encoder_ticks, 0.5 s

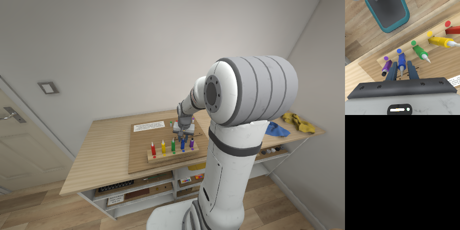R joints 3 7 128 0 44 -160, 436 -19 138, 1 0 -100, 39 92 0, 27. Torso joints 494. Base. Camera 8 133 679, 77 -16 -62, -20 -98 0
2079,2128,3505,2045,2553,230,27,494,0,0,2048

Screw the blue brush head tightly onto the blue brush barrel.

2080,2128,3506,2048,2551,753,0,494,0,0,2048
